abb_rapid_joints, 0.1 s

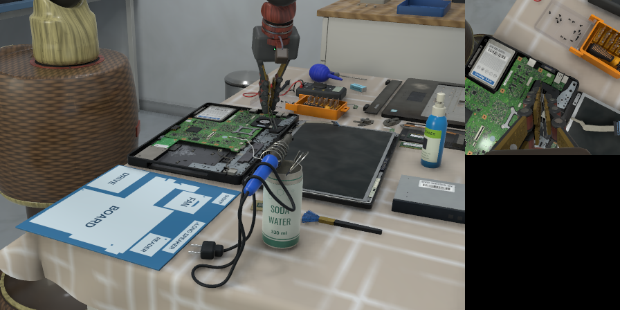R joints 29 23 26 92 18 51 -138, 528 -199 64, -4 29 -96, 99 11 -1, 5. Torso joints 93. Base. Camera 417 -1443 457, 2 92 -39, 100 -2 1
MoveAbsJ [28.9,22.7,26.3,91.8,17.9,50.7,-137.8], vmax, fine, tool0;
g_MoveTo 5.3;
Set_torso [92.6];
Set_base [0.0,0.0,0.0];

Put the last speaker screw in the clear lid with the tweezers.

MoveAbsJ [28.8,23.1,26.4,91.6,18.0,50.4,-137.9], vmax, fine, tool0;
g_MoveTo 7.6;
Set_base [0.0,-0.1,0.0];
